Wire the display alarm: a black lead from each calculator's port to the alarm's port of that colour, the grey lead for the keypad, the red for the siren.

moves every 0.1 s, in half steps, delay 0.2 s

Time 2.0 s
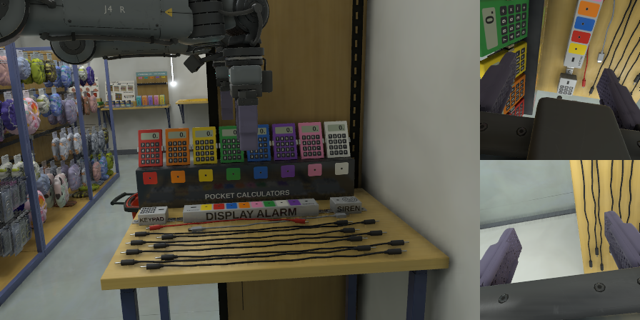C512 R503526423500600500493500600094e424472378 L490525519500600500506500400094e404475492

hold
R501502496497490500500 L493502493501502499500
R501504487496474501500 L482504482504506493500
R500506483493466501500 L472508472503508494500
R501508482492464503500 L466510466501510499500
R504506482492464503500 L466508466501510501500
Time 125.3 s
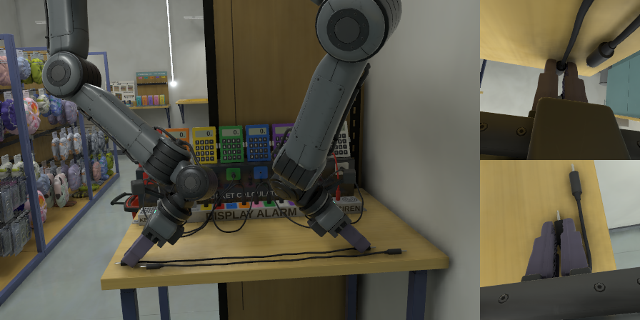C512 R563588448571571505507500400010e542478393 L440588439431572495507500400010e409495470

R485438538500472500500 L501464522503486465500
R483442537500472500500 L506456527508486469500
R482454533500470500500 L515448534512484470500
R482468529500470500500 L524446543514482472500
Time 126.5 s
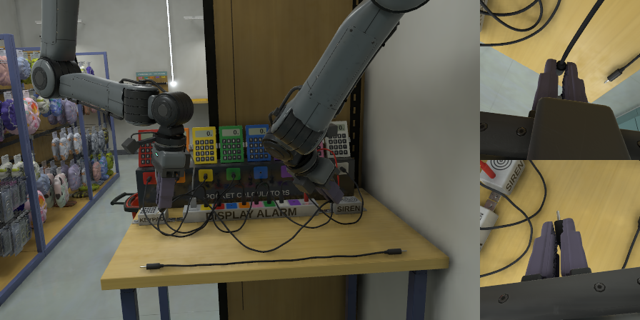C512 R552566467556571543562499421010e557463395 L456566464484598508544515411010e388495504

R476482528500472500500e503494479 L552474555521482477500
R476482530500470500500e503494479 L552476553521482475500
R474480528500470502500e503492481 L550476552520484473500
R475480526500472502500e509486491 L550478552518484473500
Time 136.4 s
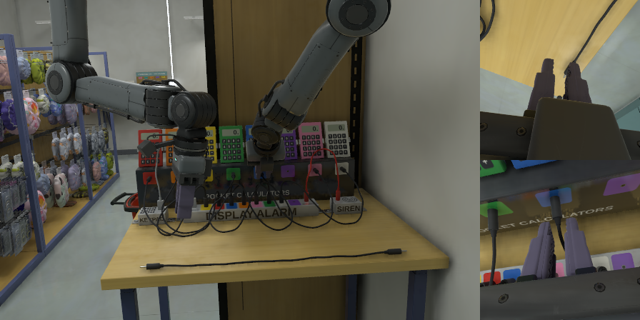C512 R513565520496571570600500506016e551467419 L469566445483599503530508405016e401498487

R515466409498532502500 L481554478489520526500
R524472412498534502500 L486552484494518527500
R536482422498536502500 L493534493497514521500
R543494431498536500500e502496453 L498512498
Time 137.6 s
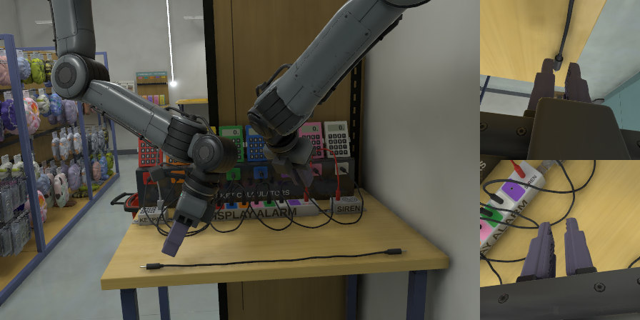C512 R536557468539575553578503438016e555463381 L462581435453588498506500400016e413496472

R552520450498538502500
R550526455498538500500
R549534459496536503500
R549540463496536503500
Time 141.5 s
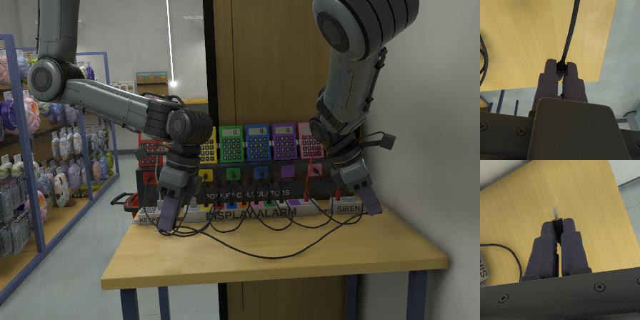C512 R571570458545589508483517403010e538478374 L460573448472596495478489403010e395497482

R466478545516518528500 L540482539499530490500
R464478547514518528500e461530538 L540482539499530490500
R464480547514518528500e462528546 L542482539499530490500
R465478549514516528500 L540484539501530490500
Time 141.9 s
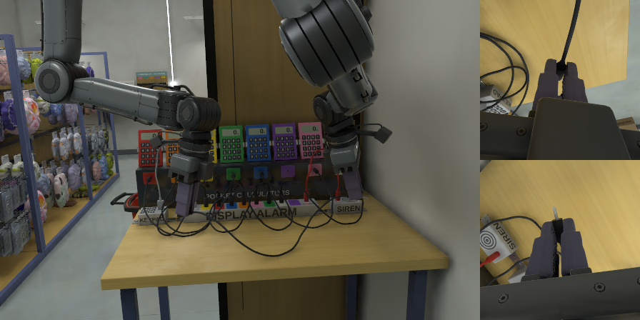C512 R564566467528595514468523408010e528485379 L467569455479598499458490410010e397497486

R462480548514516528500 L538482537499530490500
R462480548516518528500 L540482537501530490500
R464478547516518528500 L540482537501530492500
R464478547514516528500 L540482537503530494500
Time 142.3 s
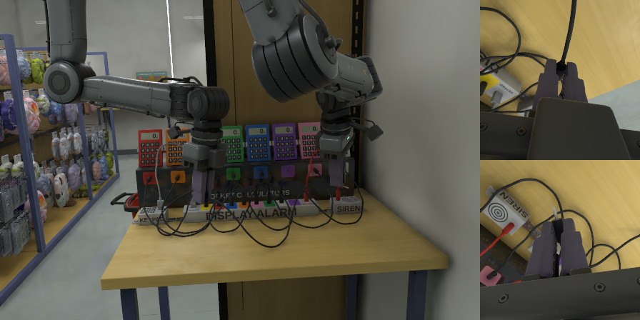C512 R555561479507597524449524417010e520491389 L477564465488599502435494424010e400497489

R463478550514516530500 L540482537505532493500
R463480552516518530500 L540482537505532493500
R463484554516518528500 L542482537503530494500
R460492560514516528500 L541482535505530493500
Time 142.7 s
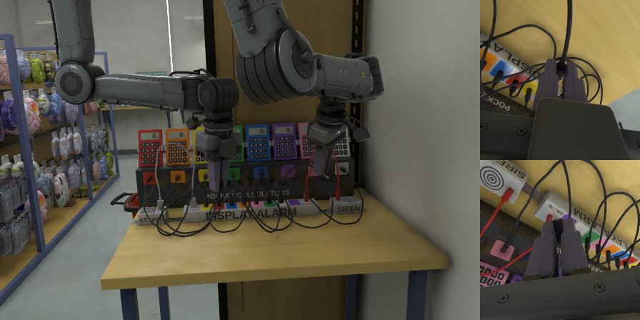C512 R546556490489593535434520428010e514494399 L486560473495600507418500442010e405498492

R459500568516516528500 L539482535507530495500
R463516570516518528500e477502540 L540482539507530495500
R470538557516518528500 L540480537507530495500
R480566533516518526500 L539480535510530497500
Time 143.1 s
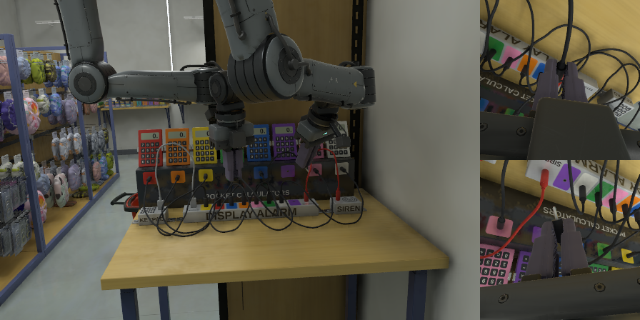C512 R539554502476585547423513438010e511494408 L494557480500599511408505460010e411498496

R493584507514518524500 L543480534510530497500
R500572488510512517500 L543480534510530497500
R501548482 L539482533508528497500
R502524488500502500500 L523488519504518497500
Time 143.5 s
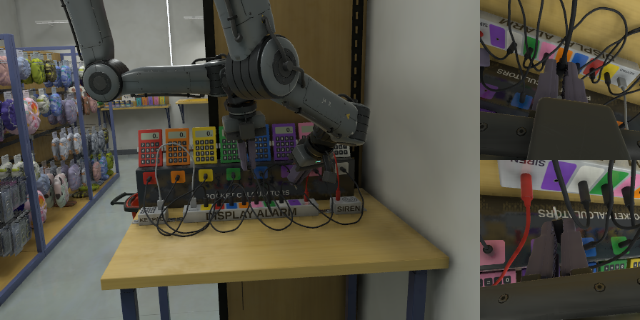C512 R533569509466572561413500451010e510494415 L505552489508598518401510486010e418497501

R501508496 L507496507
hold
hold
hold
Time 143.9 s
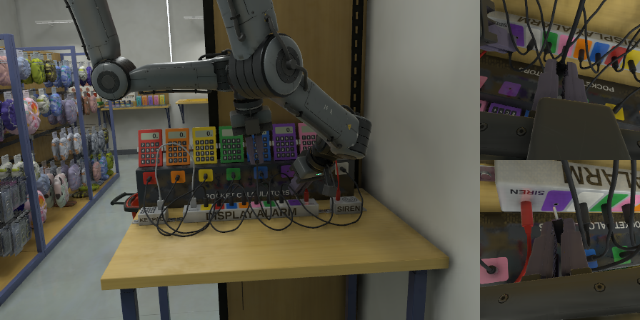C512 R534574508466571562412500452010e511493415 L509550493511597519401512498010e422496504

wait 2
R513470478495492493500
R528444456490486485500
R537452446485482482500
R537470448483478478500e522496483
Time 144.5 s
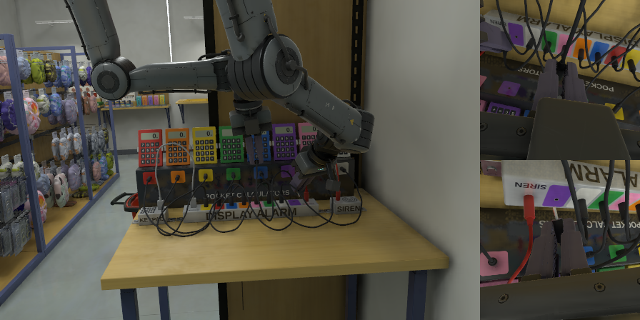C512 R536569504467574559414503449010e511494413 L509550493511597520401512497010e422496504

R538490454483476476500
R537506458483476476500
R539514458483476476500
R539516458481476476500
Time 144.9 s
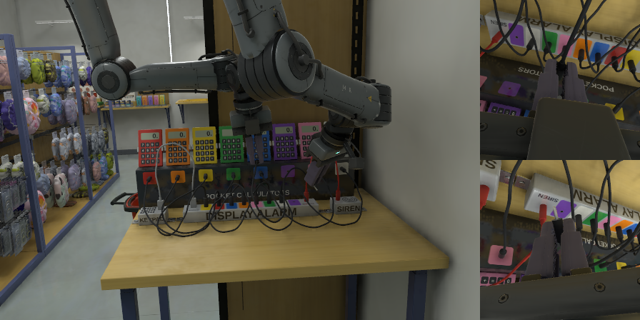C512 R544565493472585544425509435010e515493407 L509550493511597520401512497010e422496505

R539516458480478475500
R537516460482478474500
R535516459483476476500
R537516460483478476500
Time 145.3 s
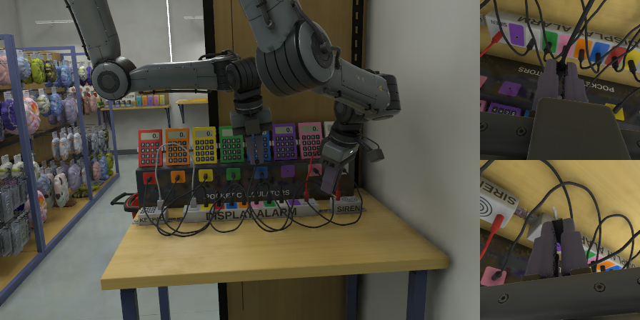C512 R553568484483595527440511421010e522491404 L509550493511597520401512497010e422496505

R539516460482478474500
R535520459482476474500
R533524461483476476500
R531530463483478476500
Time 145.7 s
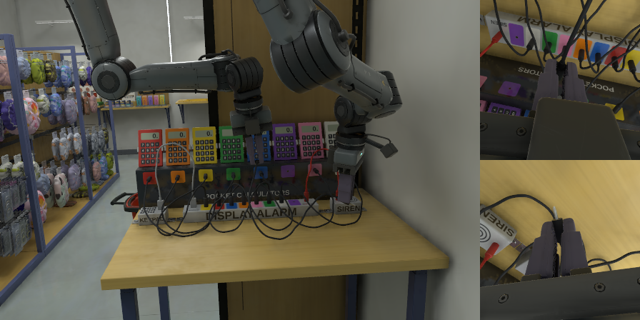C512 R561572475498599511457510410010e527489400 L509550493511597520401512497010e422496505

R529546464482478474500
R523560464483480476500
R514558474488486484500
R508546487495492491500
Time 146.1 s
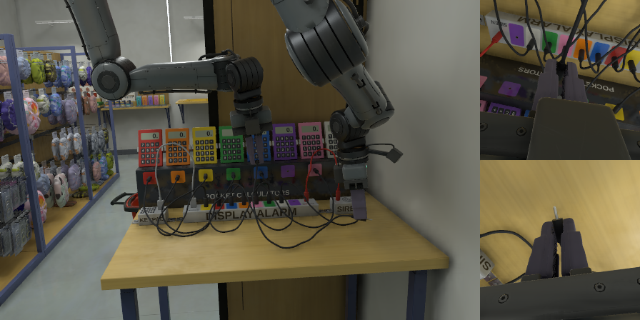C512 R568581467516599499475503403010e532486396 L509550493511597520401512497010e422496505

R503526495
R502508500500498498510
R502506500500500500507
hold
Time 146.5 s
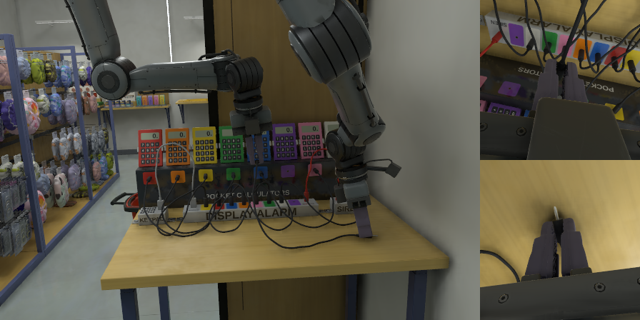C512 R569588464522597495481500402011e533485398 L509550493511597520401512497010e422496505

R500504500
R498498500499500496500
R500498500498500484500
R500498500494500473500
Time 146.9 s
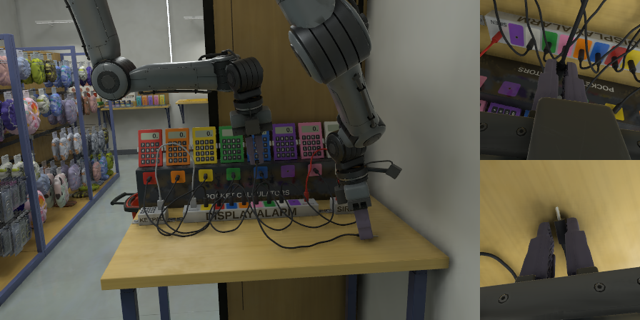C512 R569589464522597495481500402018e533485399 L509550493511597520401512497010e422496505

R498496502493500467500
R498496502493500465500
R500496500493500463500
R498498502493500465500
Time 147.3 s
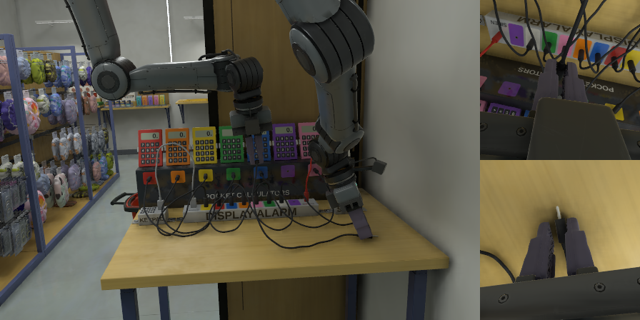C512 R569589464542590491481499402018e534485398 L509550493511597520401512497010e422496504

R498500502493500465500 L500500500
R502500500495500466500
R502500500497500480500
hold
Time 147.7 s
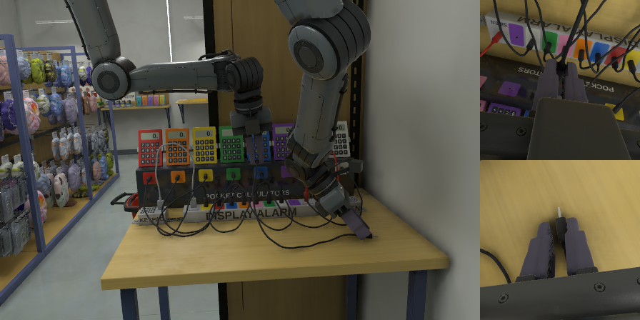C512 R569588464565575487480500402018e534484405 L509550493511597520401512497010e422496505

hold
R502502500500500500500
hold
R502502500500500500483
hold
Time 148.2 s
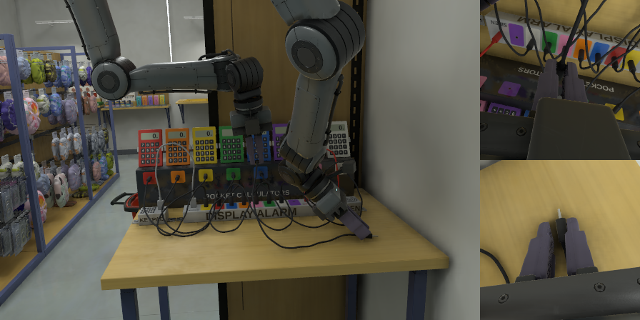C512 R569588464569571486480500402018e534484409 L509550493511597520401512497010e422496505

hold
hold
hold
hold
hold
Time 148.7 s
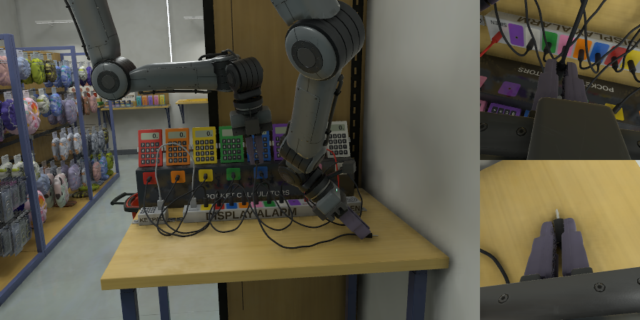C512 R569588464569571486480500402011e534484409 L509550493511597520401512497010e422496505

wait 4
Re509492507
Re516486516
Re517486518
Re515486520
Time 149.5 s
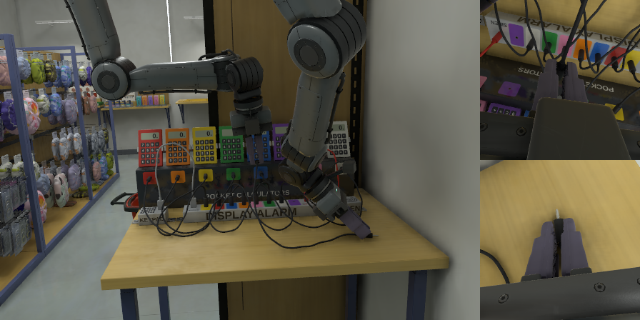C512 R569588464570570486480500402011e534483410 L509550493511597520401512497010e422496505

Re512486525
R498496500503502506500e516484512
R495480507510508517500e527484478
R496462513518514526500e529486449
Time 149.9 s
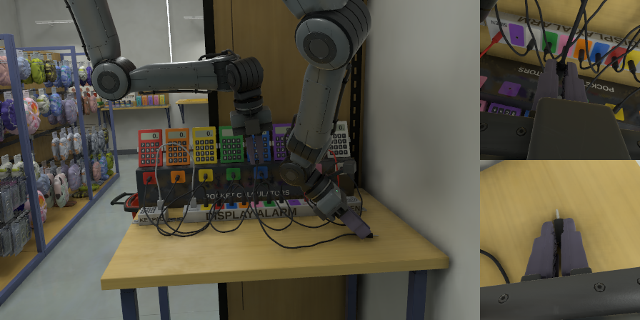C512 R569588465569571486480500402011e538480414 L509550493511597520401512497010e422496504

R498456516520514527500
R494458517520514527500
R488460518520514529500
R485462522520514529500
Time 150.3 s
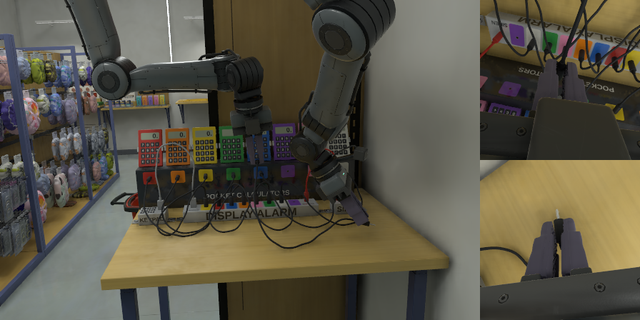C512 R568580467554584491470509405011e543477406 L509550493511597519401512497010e422496505

R482462527520516527500
R474462532520516527500
R469464535520514527500
R465466535520514527500
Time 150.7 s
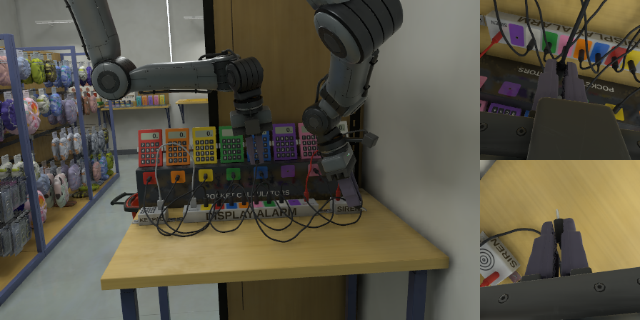C512 R564571473534594500457515411011e543478397 L509550493511597519401512497010e422496505

R463468536520514527500
R463468538520514529500
R463466540520516529500
R463466538520516527500
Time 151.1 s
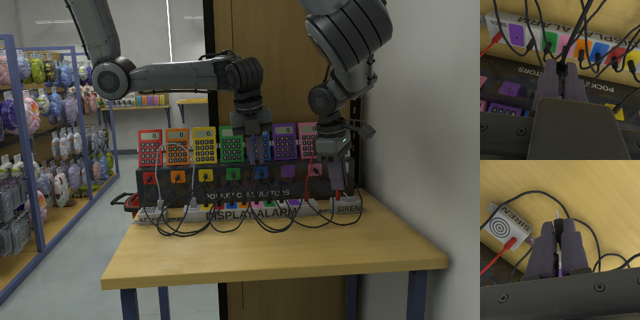C512 R556563481514598513444518419011e539481396 L509550493511597519401512497010e422496505

R461468538520514527500
R461470540520514527500
R463472542520514529500
R460476548520514529500
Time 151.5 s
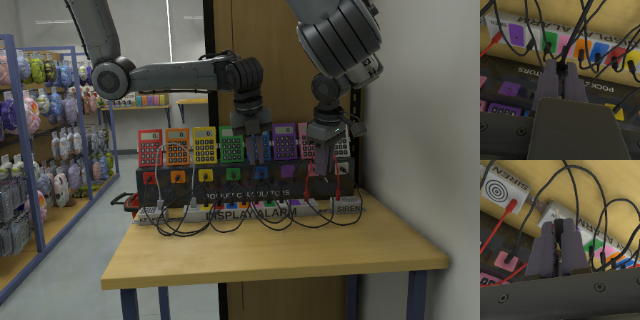C512 R548556489495596528431517429011e536483397 L509550493511597519401512497010e422496505

R458484562520514527500
R457502571522514527500
R463530566522514527500
R474560548520516527500
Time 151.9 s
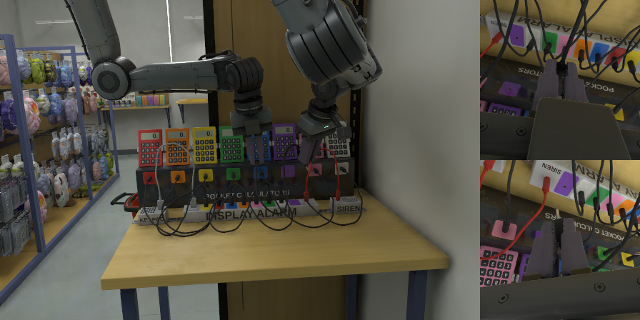C512 R540552499480589541422511438011e532486400 L509550493511597519401512497010e422496505

R487584520520514525500
R495590497517512520500
R500572484510508513500
R502544484
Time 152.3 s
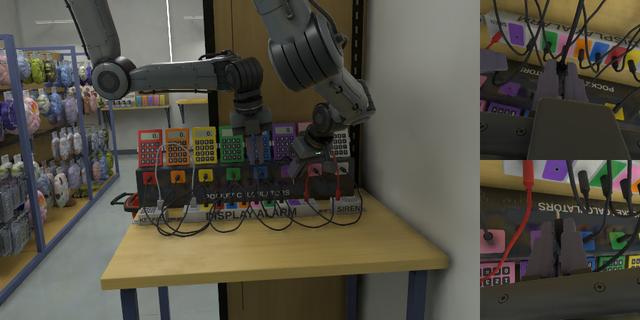C512 R534563510468575557414502448011e526489406 L509550493511597520401512497010e422496505

R503518492500502500500
hold
R500502498500500500500
hold
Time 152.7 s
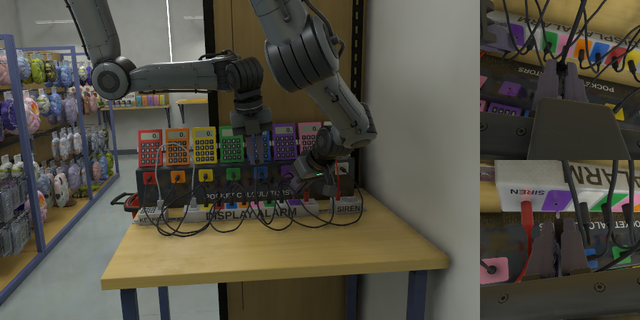C512 R534574508466571562412500452011e525489408 L509550493511597520401512497010e422496505

hold
hold
hold
R500500502
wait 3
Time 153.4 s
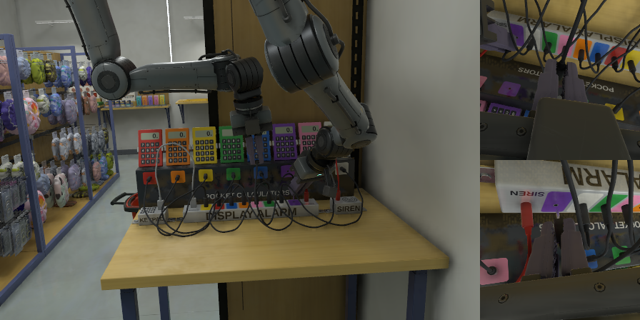C512 R534574507466571562412500452011e525489408 L509550493511597519401512497010e422496505

R500506500
R500510498
R500512498
R500516498
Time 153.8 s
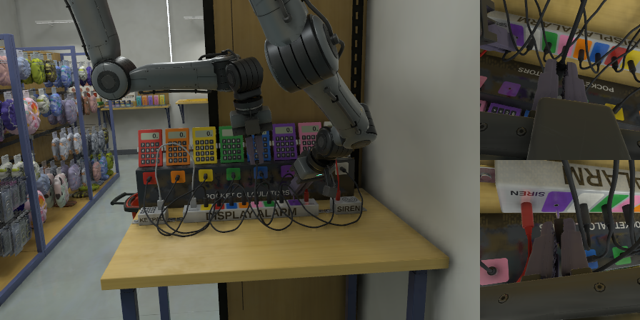C512 R534575508466571562412500452011e525489409 L509550493511597519401512497010e422496505

R500518498498500498500
R499520496
R501522492494500499500
R501526490492500497500
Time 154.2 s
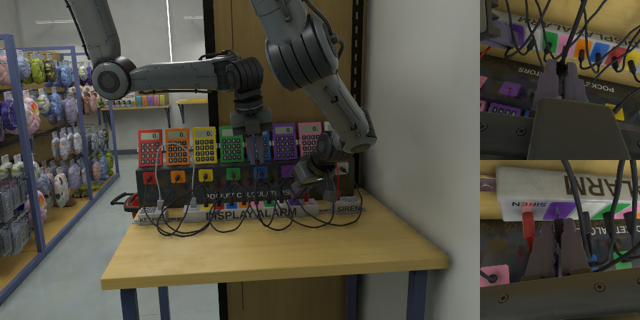C512 R534577507466570562412500452011e525489411 L509550493511597520401512497010e422496505

R499526490
R497518492
R497510496498502500500
R498500500502502502500
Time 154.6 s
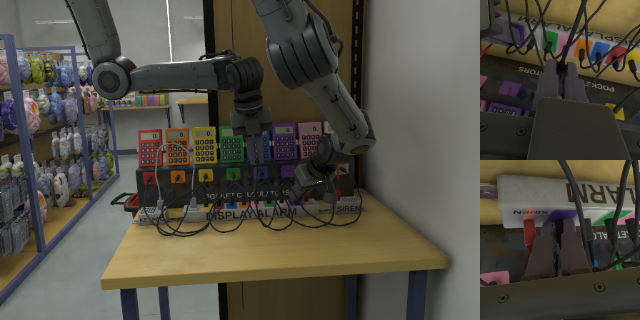C512 R534579507466571561413500451011e525488412 L509550493511597520401512497010e422496505

R498498500502500500500
hold
hold
R498498500500500502510
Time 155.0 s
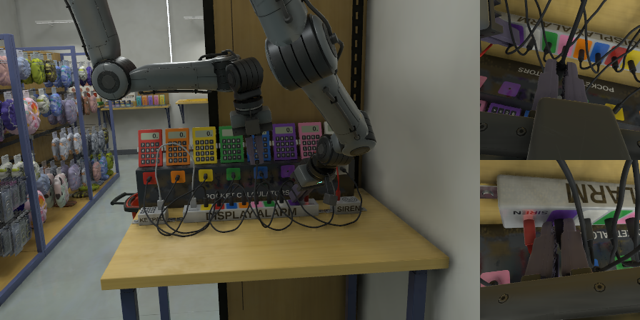C512 R534579507466571562412500452011e525488412 L509550493511597520401512497010e422496505

R498498500500500502506
hold
hold
R502496498500498498500
R513476480497494492500
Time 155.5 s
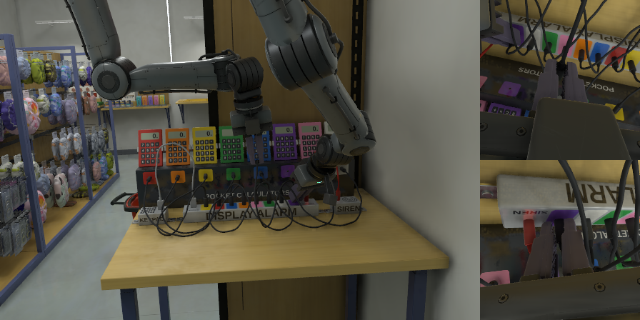C512 R534579508466571562412500452017e525488412 L509550493511597519401512497010e422496505

R527456460492490485500
R535452451489486479500
R538456454489484479500 L508500499
R539462460487484480500 L543500504504500501500
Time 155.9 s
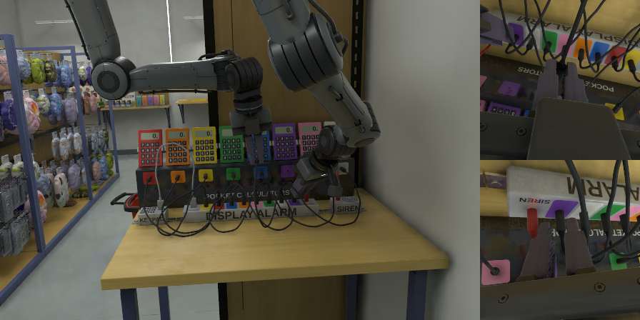C512 R537573503468575558415504448017e527489404 L509550493511597519401512497010e422496505

R545468461487484478500 L582500509508498503500
R551470461486482476500 L598498519511498505500
R549470461486482476500 L585504530511498505500
R543472462486484476500 L558512554519496507500
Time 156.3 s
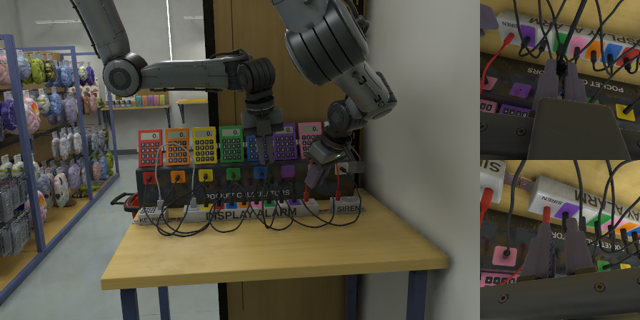C512 R546565494475584547423512437017e533485396 L518550494509597523401510497010e432493506

R542474466487484478500 L533518574526494511500
R527484478492490487500 L518528582526494511500
L509538579524496511500
L501552563515498506500
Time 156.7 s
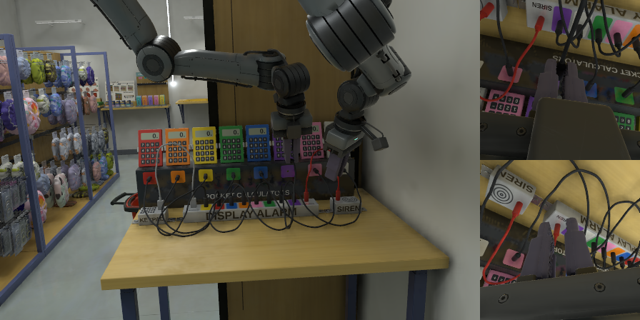C512 R555559486485592537433518428017e540480392 L531552502504594534400505495010e451484511

L498560543
L497546535
L498522531
L499508518
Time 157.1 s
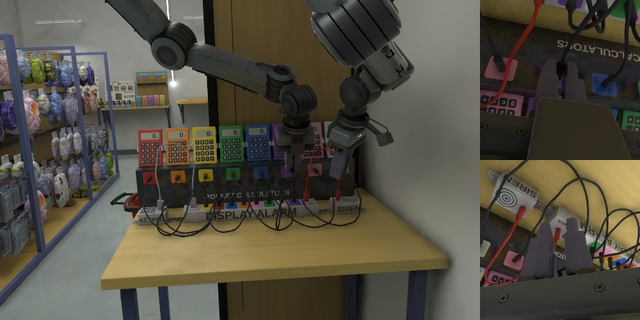C512 R557558484487593535436519425017e540480391 L533564519497588547400500493010e459477514

hold
hold
hold
L501498504
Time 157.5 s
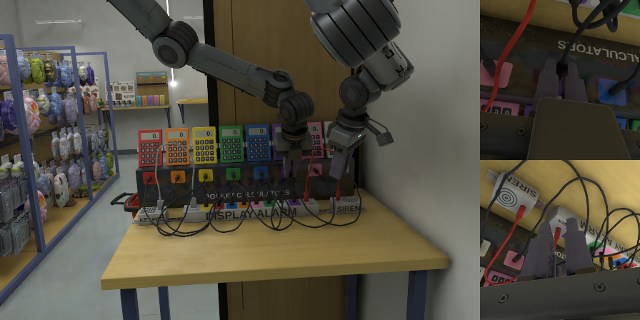C512 R557558484487593535436519426017e540480391 L533567523497588547400500493010e459476515

L499496510
L498498514
L498500516
L499500518502500502500
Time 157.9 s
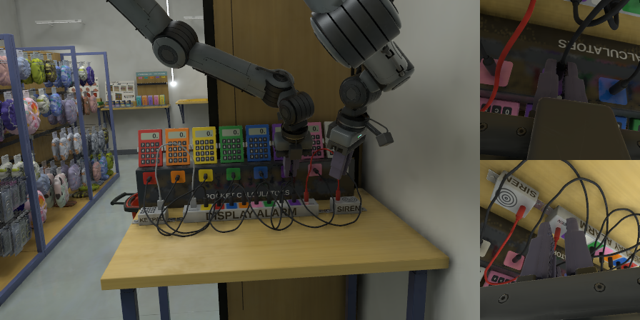C512 R557558484487593535436519426017e540480391 L533566524497588547400500493010e459476516

L497498523504498501500
L496498527506498501500
L494496531508498501500
L494498531
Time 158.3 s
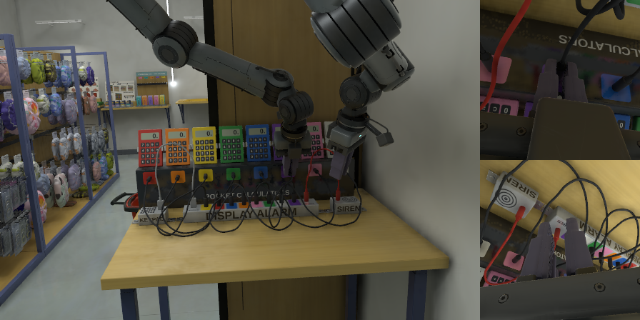C512 R557558484487593535436519426017e540480391 L533566526497588547400500493010e459476517

L494500529
L498500512500500500500
L500500500498500500500
L502500498498500500500
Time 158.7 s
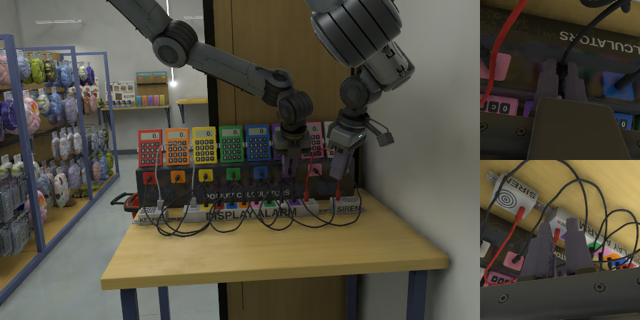C512 R557558483487593534436519426017e540480391 L532566527497588548400500493010e459476518

hold
hold
hold
hold
